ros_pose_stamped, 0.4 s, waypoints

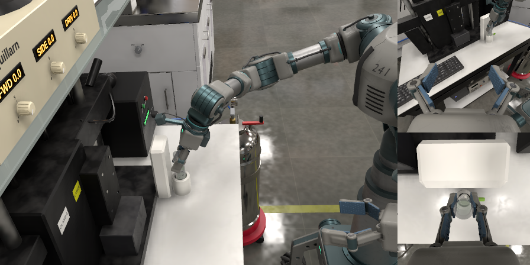R 622 66 102, 44 2 -90, 5 -100 0, 26. L 290 423 267, 87 -40 -29, -47 -85 -23, 96. Base. Camera 449 912 805, 10 -81 -57, -99 -7 -7
right_pose: {position: {x: 0.6219, y: 0.0663, z: 0.1024}, orientation: {x: -0.974, y: -0.023, z: -0.226, w: 0.005}}
right_gripper: {position: 0.0263}
left_pose: {position: {x: 0.2903, y: 0.4234, z: 0.2672}, orientation: {x: 0.759, y: -0.265, z: 0.592, w: 0.054}}
left_gripper: {position: 0.0960}
base: {forward: 0.0000, left: 0.0000, turn_left: 0.000}

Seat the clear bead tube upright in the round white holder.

right_pose: {position: {x: 0.6219, y: 0.0663, z: 0.0804}, orientation: {x: -0.974, y: -0.030, z: -0.226, w: 0.007}}
right_gripper: {position: 0.0180}
left_pose: {position: {x: 0.2897, y: 0.4238, z: 0.2675}, orientation: {x: 0.759, y: -0.266, z: 0.592, w: 0.054}}
base: {forward: 0.0000, left: 0.0006, turn_left: 0.000}
